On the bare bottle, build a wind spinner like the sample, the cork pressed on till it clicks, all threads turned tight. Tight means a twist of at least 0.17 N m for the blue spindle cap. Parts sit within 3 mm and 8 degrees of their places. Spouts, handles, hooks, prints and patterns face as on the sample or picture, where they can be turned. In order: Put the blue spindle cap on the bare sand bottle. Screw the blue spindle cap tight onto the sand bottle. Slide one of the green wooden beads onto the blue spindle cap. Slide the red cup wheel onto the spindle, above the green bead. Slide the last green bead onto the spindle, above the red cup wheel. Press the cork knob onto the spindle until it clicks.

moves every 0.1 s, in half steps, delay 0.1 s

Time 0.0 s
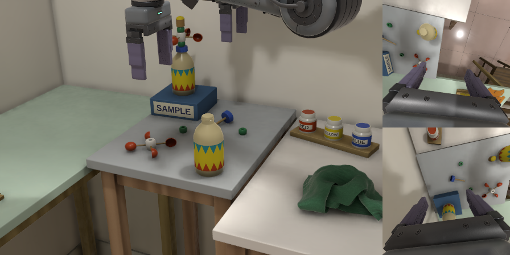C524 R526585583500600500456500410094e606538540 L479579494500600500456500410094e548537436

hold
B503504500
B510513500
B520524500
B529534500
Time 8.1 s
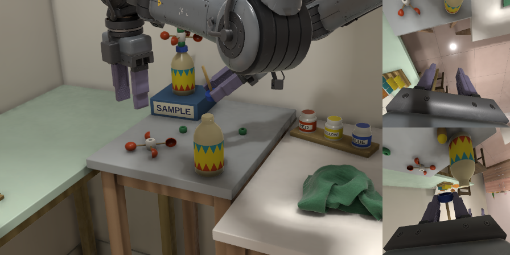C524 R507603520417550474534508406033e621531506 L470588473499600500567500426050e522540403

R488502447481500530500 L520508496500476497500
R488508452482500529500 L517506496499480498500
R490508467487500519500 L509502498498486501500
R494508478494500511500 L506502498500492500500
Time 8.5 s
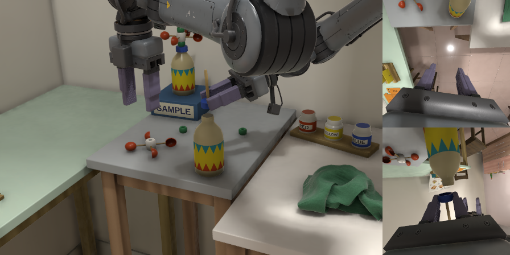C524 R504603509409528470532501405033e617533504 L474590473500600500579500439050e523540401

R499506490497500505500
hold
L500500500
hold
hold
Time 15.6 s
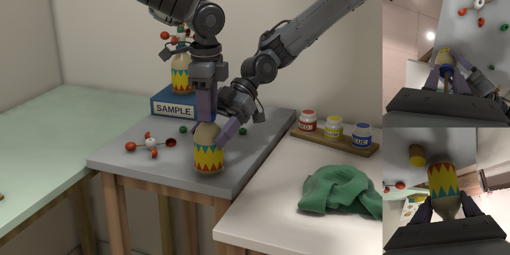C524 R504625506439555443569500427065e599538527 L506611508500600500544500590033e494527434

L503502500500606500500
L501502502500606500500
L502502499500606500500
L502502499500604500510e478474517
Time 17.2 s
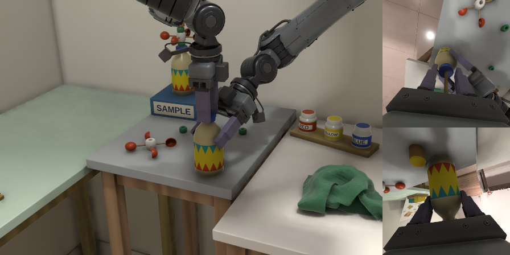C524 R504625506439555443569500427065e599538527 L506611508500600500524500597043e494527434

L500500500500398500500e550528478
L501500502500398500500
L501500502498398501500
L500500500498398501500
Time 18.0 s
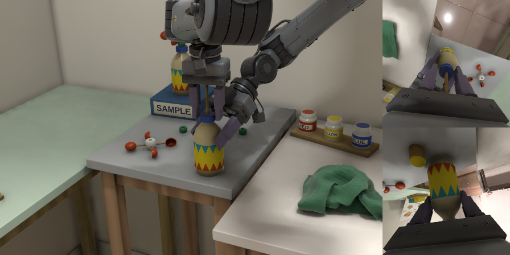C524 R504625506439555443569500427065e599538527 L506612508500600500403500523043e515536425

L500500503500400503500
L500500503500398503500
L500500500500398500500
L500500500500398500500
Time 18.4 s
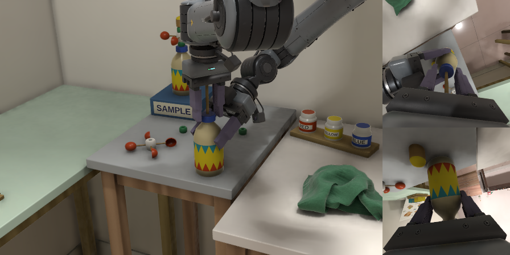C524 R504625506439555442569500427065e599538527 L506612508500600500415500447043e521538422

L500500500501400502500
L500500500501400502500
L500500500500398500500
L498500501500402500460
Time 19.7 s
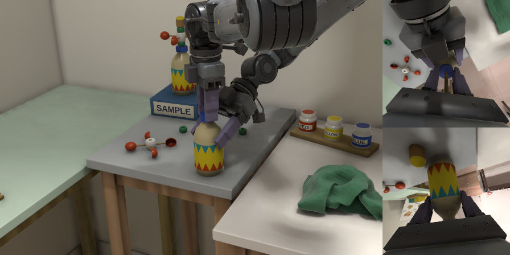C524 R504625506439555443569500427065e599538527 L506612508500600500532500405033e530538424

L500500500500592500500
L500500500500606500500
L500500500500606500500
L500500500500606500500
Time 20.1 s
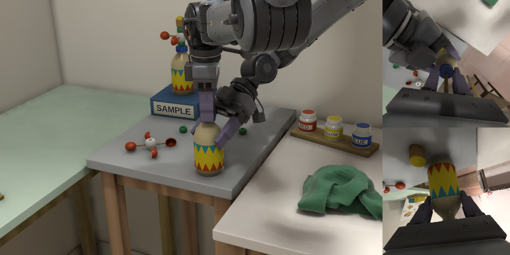C524 R504625506439555443569500427065e599538527 L506612508500600500478500402033e527538422

L498500501500606500500
L498500501500606500500
L500500503500606500500
L501500502500606500500e467494510
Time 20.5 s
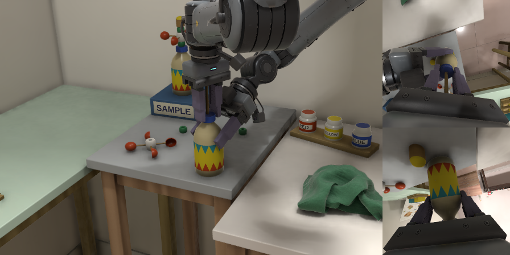C524 R504625506439555443569500427065e599538527 L506612508500600500414500449033e523538422

L501500502502606499500
L501500502502606499500
L501500502500606500500
L501500502500606500500
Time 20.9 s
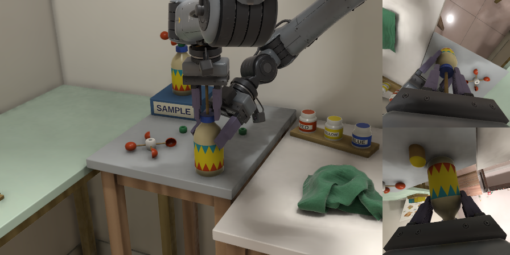C524 R504625506439555443569500427065e599538527 L506612508500600500404500529033e515537424

L501500502500606500500
L501500502500606500500
L501500502500606500500
L499500498500610500500
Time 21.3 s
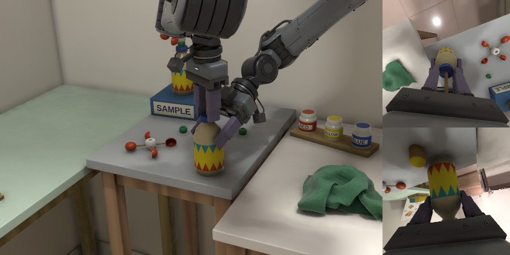C524 R504625506438555443567500426065e599538526 L506612508500600500454500589034e505533429

L497500500500610500500
L500500500500610500500
L500500500500610500500
L498500501500610500500
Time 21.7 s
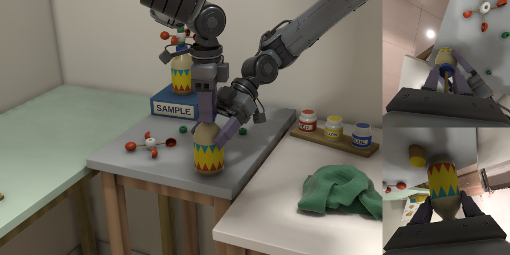C524 R504625506438555444567500426065e599538526 L506612508500600500533500594034e494527434

L497500503500608500500
L500500500500610500500
L501500502500610500500
L500500500499612498500
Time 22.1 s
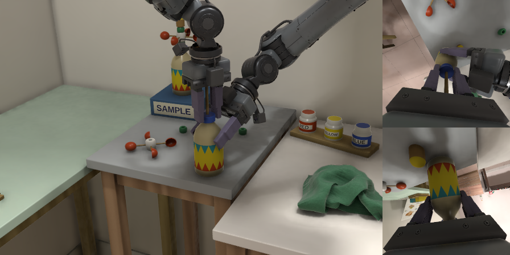C524 R504625506438555443567500426065e600538526 L506612508500600501595500531034e484518441

L502500499499604498500e481474521
L501500502500564500500
L502500499500524500500
hold
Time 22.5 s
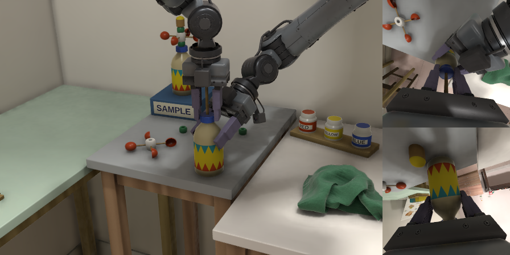C524 R504625506438555443568500426065e600538526 L506612508500600500597500475033e482514444

hold
R500500500500496500517 L502500499500502500511
hold
hold
hold
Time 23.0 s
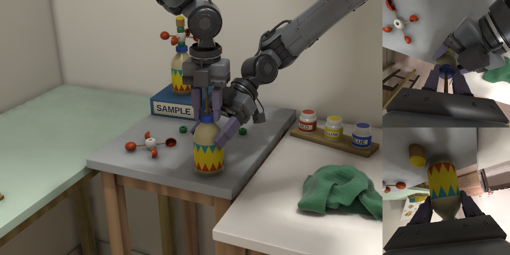C524 R504625506438555443568500427065e599538526 L506612508500600500596500473034e482514444

hold
hold
hold
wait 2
R509492508 L500484500
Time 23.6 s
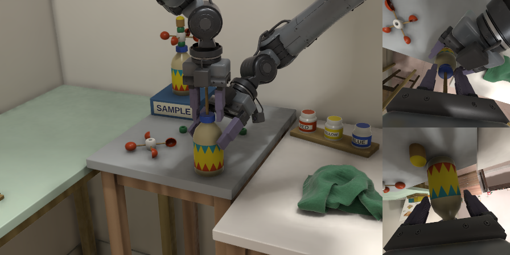C524 R504625506439555442569500428082e599538527 L506612508500600500596500472044e482514444

R520484517 L500464500
R532474531 L498438501
R537466537 L498416501e470470505
R537472540502504493500 L498414501e463452516
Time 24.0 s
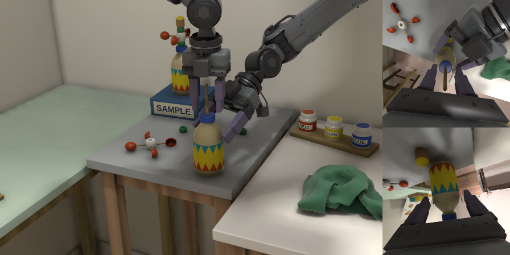C524 R508621510439555442569500428082e604537529 L506604508500600500596500472044e479512443

R530482540503510485460 L497426497500496500500e460444518
R525494547506516479460 L486448478499484498500e456450501
R524504558507520475460 L475468458497472500500e453458480
R524510564508522472500 L467482444497466500500e451460465
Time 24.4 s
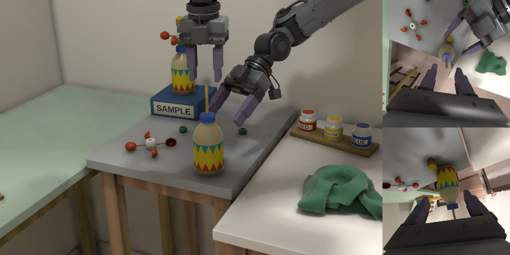C524 R516617522442564450562495422082e614534530 L504588505500600500598500480044e467500443

R523512570510522472500 L463492439500464500500e451460455
R524512567510524475466 L459498438500462500500e452460451
R522514565510524475500 L461502436499462498500e458460452
R522518565512526477500 L461506436499462498500e465468448
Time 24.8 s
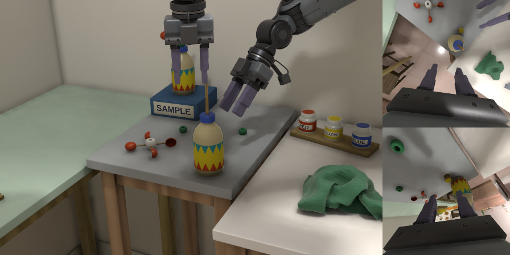C524 R520619535448577463547490412042e616533530 L497586493500600500600500505044e459493435

R521520567513526478500 L459510438500462500500e473484439
R524528561513528478500 L462514438500462500500
R521534558513528481500 L460514439500464500500
R517544544513526481500 L460516439500464500500
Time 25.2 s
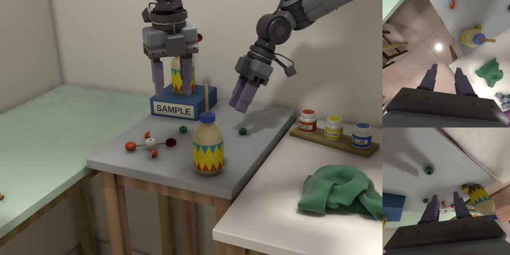C524 R525624550456588481527492404036e617533530 L488588479500600500594500534044e453489421

R512548532512524484500 L462516438500462500500
R506540516509518489500 L463514439500464500500
R502526506508512493500 L465512448500468500500e504506431
R500512503 L474508461500476500500
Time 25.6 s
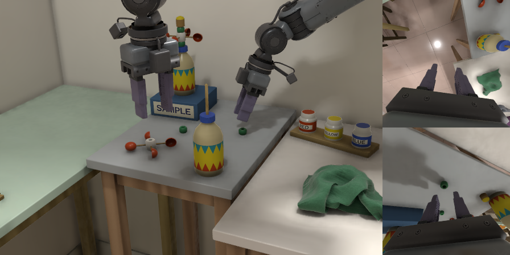C524 R528634557465594496508499400036e614534528 L479591464500600500579500561044e452490401

L485504473500484500500
L494500490
hold
hold
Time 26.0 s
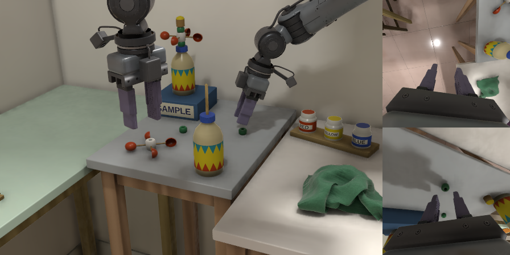C524 R528635557466594498507500400036e613534527 L476592459500600500572500569044e453490397

R500514500
R500528500
R500534500
R500532500500500500478
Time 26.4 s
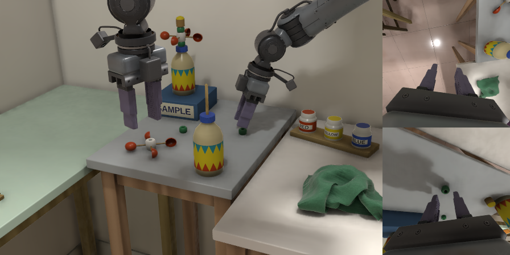C524 R528638557466594498507500400036e612535528 L476592459500600500573500569044e453490397

R500520500
R500510500
hold
hold
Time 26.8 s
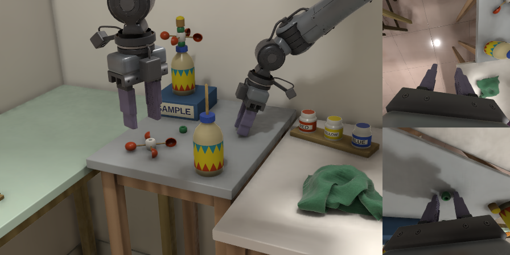C524 R528643557466594498507500400036e609536529 L476592459500600500573500569044e453490397

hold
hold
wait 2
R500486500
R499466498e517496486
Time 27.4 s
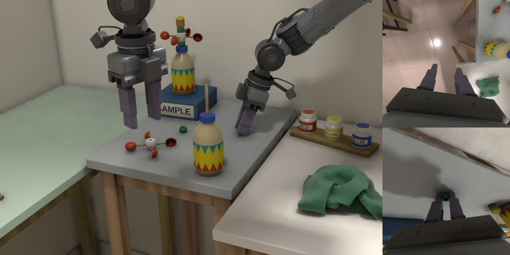C524 R528643557466594498507500400020e609536529 L476592459500600500573500569044e453490397

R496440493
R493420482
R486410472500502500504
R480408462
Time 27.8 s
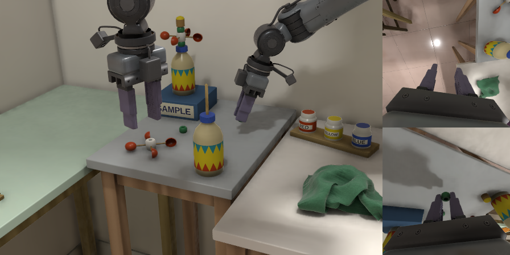C524 R527631555466594498507500400021e615534525 L476592459500600500573500569044e453490397

R475408450 L499500498
R471412445
R469416440
R469420437
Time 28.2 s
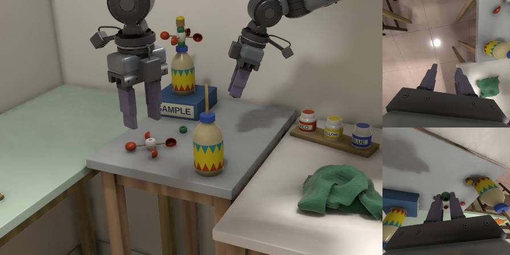C524 R522611545466594498506500400020e620532518 L476592459500600500573500569044e453490397

R466424434
R463430429
R460438423
R457448420
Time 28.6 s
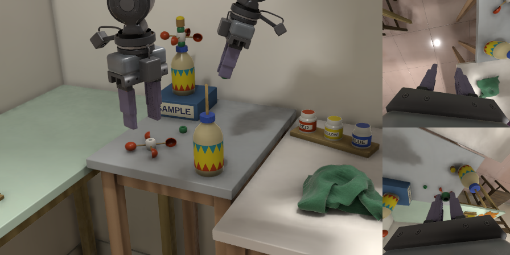C524 R515593531466594498506500400020e619533512 L476592459500600500573500569044e453490397

R456468419
R460488421
R473504441
R484510463
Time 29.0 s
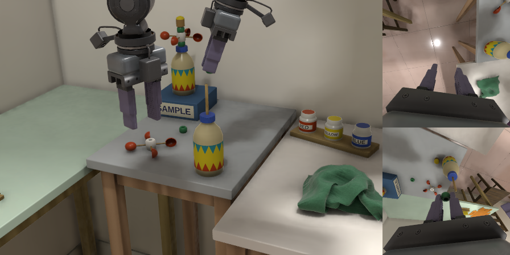C524 R505586511466594499506501400020e612534529 L476592459500600500573500569044e453490397

R491508481
hold
R500500500
hold
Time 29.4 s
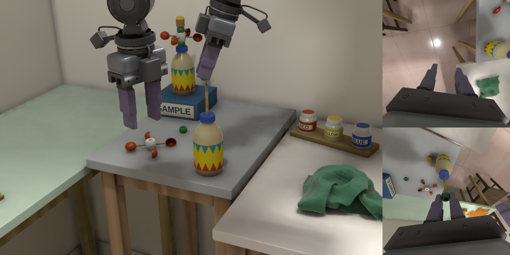C524 R504587508466594498506500400020e611535530 L476592459500600500573500569044e453490397

hold
R500508500
R501516502
R501520502
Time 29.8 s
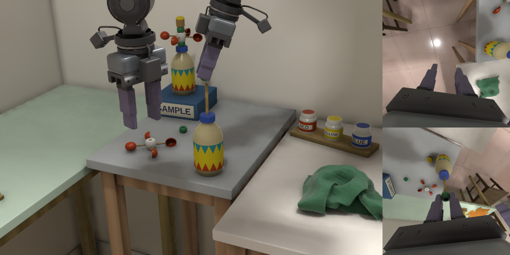C524 R504588508466594498506500400020e610535530 L476592459500600500573500569044e453490397

R502524499
R500536497
R500550500
R498556501
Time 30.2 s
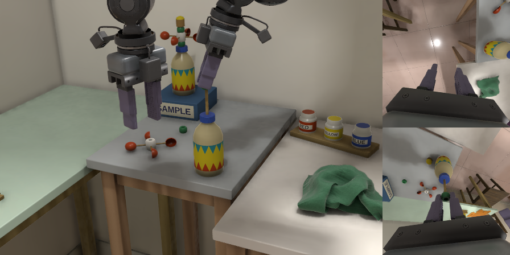C524 R504594508466594498506500400020e610535533 L476592459500600500573500569044e453490397

R500556500
R500546500
R500530500500500500514
R500516500
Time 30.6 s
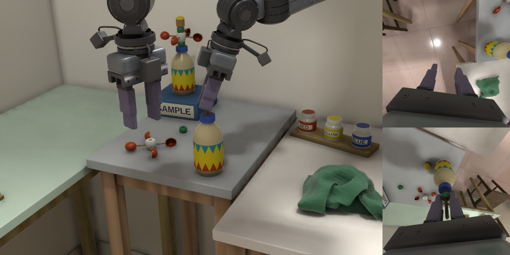C524 R504606508466594498506500400020e608535534 L476592459500600500573500569044e453490397

R500508500
hold
hold
hold
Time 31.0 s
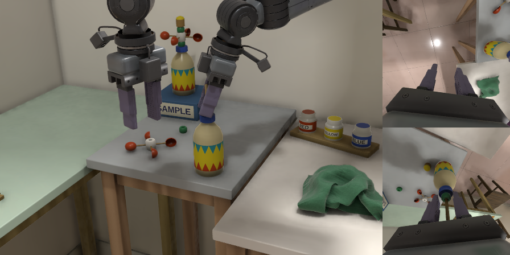C524 R504608508466594498506500400034e607535534 L476592459500600500573500569044e453490397

R500486500
R500466500
R500440500
R500420500
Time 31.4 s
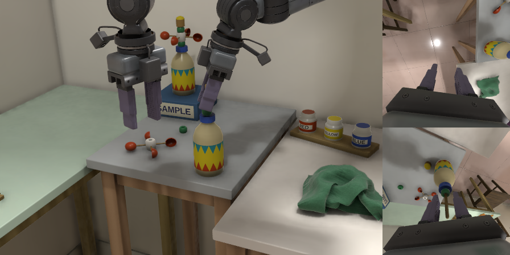C524 R504603508466594498506500400034e608535534 L476592459500600500573500569044e453490397

R497424503500502500500
R489440509499506498506
R468462530499514496500
R444486551498522494500
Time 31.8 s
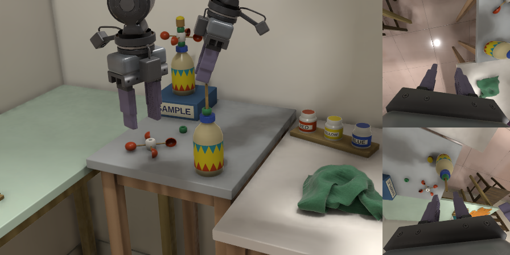C524 R502588510467594499502499400034e610535529 L476592459500600500573500569044e453490397

R429510564498526494500
R427530566498528494500
R430548566499530496500
R435560562499530496500
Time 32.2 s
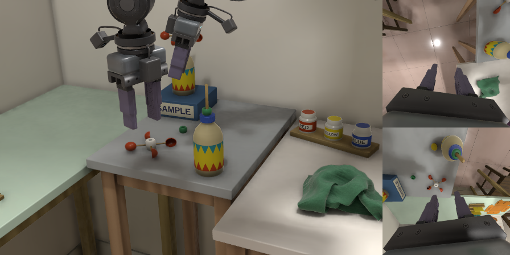C524 R487591523471596503482498402040e595539521 L476592459500600500573500569044e453490397

R442570555499530496500
R448578547500530497500
R456588541502530496500
R464594534502530496500
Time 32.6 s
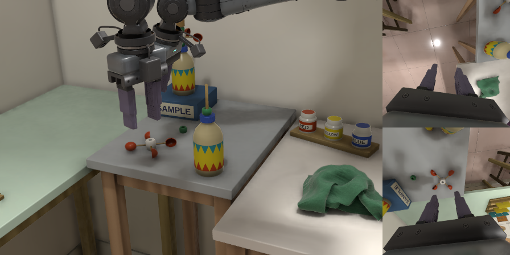C524 R474608535476597509460498408040e579539525 L476592459500600500573500569044e453490397

R474596525502528499500
R485590516502526499500
R494570511502520499500
R497542505501512502500
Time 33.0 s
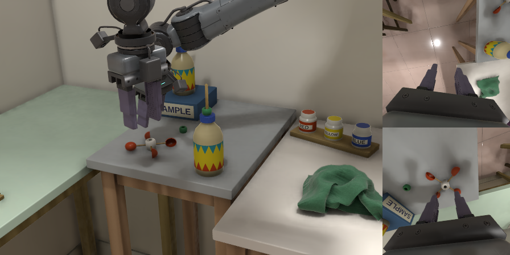C524 R469628540481597513442500419040e563537525 L476592459500600500573500569044e453490397

R501520502501506502500
hold
hold
hold
hold
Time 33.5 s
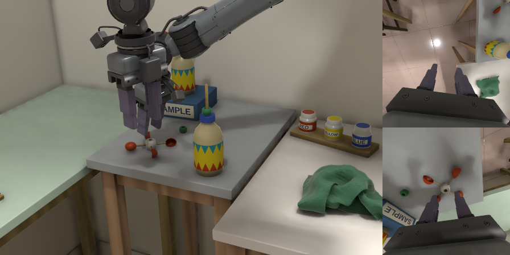C524 R469632540481597515439500421040e559536524 L476592459500600500573500569044e453490397

R500514500
R500530500
R497534500
R499530498500500500476
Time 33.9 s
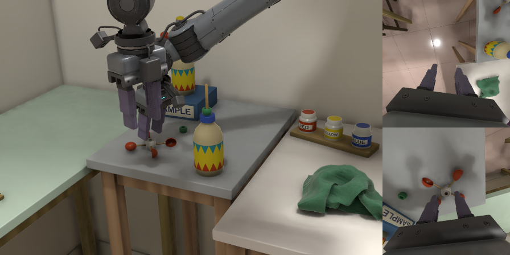C524 R469636540481597515439500421040e556535524 L476592459500600500573500569044e453490397

R500520500
R501510502
hold
hold
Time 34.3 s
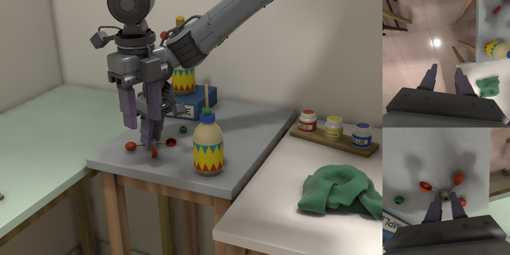C524 R469640540481597515439500421025e552533524 L476592459500600500573500569044e453490397

hold
R502488499
R502470499500502500500
R505444496500508500500
